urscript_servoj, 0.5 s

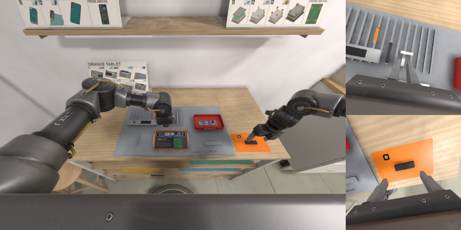R joints 98 66 -124 109 -64 -5 -50, 414 -472 80, 0 0 -100, 1 -100 0, 86. L joints 79 5 -108 92 -70 -42 -4, 559 39 51, 51 0 -86, -1 -100 0, 17. Torso joints 779. Base. Head 0 52. Camera 125 0 668, 61 0 -79, 0 -100 0
servoj([1.7054, 1.1511, -2.1627, 1.8989, -1.1114, -0.0948, -0.8690]) # right
rq_move(57) # right
servoj([1.3811, 0.0836, -1.8781, 1.6028, -1.2163, -0.7292, -0.0785]) # left
rq_move(216) # left
set_torso([0.779])
set_base([0.000, 0.000, 0.0000])
set_head([-0.0001, 0.9085])

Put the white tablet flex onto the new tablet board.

servoj([1.3293, 0.0714, -1.9544, 1.5678, -1.0882, -0.9001, -0.1378]) # left
set_base([0.000, 0.000, -0.0001])
